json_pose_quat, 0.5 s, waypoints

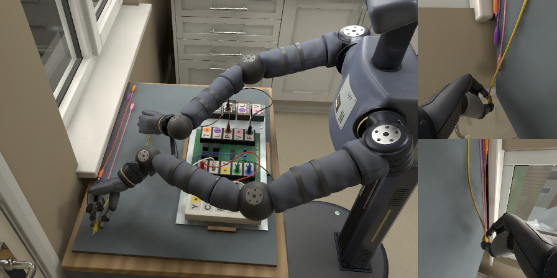R 700 -64 59, 5 -79 -61, 100 6 0, 0, tips 15 38 124, 15 59 126, 6 45 64, -10 43 56, -22 42 51. L 784 328 59, 15 80 -59, -98 18 0, 0, tips 14 -36 125, 16 -58 126, 6 -45 64, -10 -42 57, -22 -41 51. Base. Camera 445 889 977, 5 -70 -71, -100 -8 1
{"right": {"position": [0.700, -0.064, 0.059], "rotation": [0.322, 0.617, 0.653, -0.300], "gripper": 0.000, "thumb": [0.015, 0.038, 0.124], "index": [0.015, 0.059, 0.126], "middle": [0.006, 0.045, 0.064], "ring": [-0.010, 0.043, 0.056], "little": [-0.022, 0.042, 0.051]}, "left": {"position": [0.784, 0.328, 0.059], "rotation": [0.350, -0.570, 0.685, 0.289], "gripper": 0.000, "thumb": [0.014, -0.036, 0.125], "index": [0.016, -0.058, 0.126], "middle": [0.006, -0.045, 0.064], "ring": [-0.010, -0.042, 0.057], "little": [-0.022, -0.041, 0.051]}, "base": [0.000, 0.000, 0.000]}

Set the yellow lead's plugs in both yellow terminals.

{"right": {"position": [0.676, -0.042, 0.134], "rotation": [0.206, 0.666, 0.690, -0.194], "thumb": [0.017, 0.054, 0.119], "index": [0.018, 0.043, 0.122], "little": [-0.021, 0.042, 0.052]}, "left": {"position": [0.759, 0.311, 0.135], "rotation": [0.231, -0.612, 0.731, 0.192], "thumb": [0.016, -0.048, 0.121], "index": [0.018, -0.045, 0.122], "ring": [-0.011, -0.043, 0.057], "little": [-0.021, -0.040, 0.052]}, "base": [0.000, 0.000, -0.001]}
